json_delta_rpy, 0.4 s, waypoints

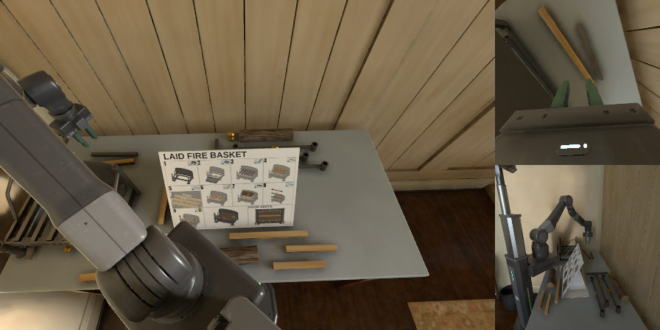R 651 -118 171, 0 0 -100, 29 -96 0, 31. Base. Camera -123 -56 810, 34 -43 -83, -78 -62 0

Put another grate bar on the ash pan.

{"arm": {"position": {"x": 34.7, "y": -42.2, "z": -80.8}, "rotation": {"roll": -0.1, "pitch": -0.1, "yaw": 21.7}}, "base": {"forward": -0.1, "left": 0.1, "turn_left": 0.0}}
